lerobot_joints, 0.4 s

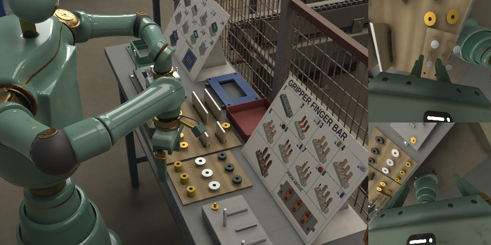R joints 121 49 -105 104 -109 109 -152, 472 -246 220, 0 -1 -100, -17 -98 1, 110. L joints 74 46 -74 122 117 -120 48, 402 183 81, 1 0 -100, -91 -41 -1, 30. Torso joints 331. Base. Camera 607 -1144 1041, -8 79 -61, 100 9 -2
{"right_j1.pos": 120.7, "right_j2.pos": 48.8, "right_j3.pos": -105.3, "right_j4.pos": 104.0, "right_j5.pos": -109.4, "right_j6.pos": 108.6, "right_j7.pos": -151.9, "right_grip.pos": 100, "left_j1.pos": 74.3, "left_j2.pos": 46.3, "left_j3.pos": -73.7, "left_j4.pos": 121.7, "left_j5.pos": 116.9, "left_j6.pos": -120.2, "left_j7.pos": 47.6, "left_grip.pos": 27, "t1.pos": 330.8, "forward.pos": 0.0, "left.pos": 0.0, "turn_left.pos": 0.0}

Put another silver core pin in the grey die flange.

{"right_j1.pos": 120.6, "right_j2.pos": 48.8, "right_j3.pos": -105.3, "right_j4.pos": 104.0, "right_j5.pos": -109.4, "right_j6.pos": 108.6, "right_j7.pos": -151.9, "right_grip.pos": 100, "left_j1.pos": 74.7, "left_j2.pos": 46.2, "left_j3.pos": -73.9, "left_j4.pos": 121.7, "left_j5.pos": 117.2, "left_j6.pos": -120.3, "left_j7.pos": 47.9, "left_grip.pos": 0, "t1.pos": 330.8, "forward.pos": 0.0, "left.pos": 0.0, "turn_left.pos": 0.0}
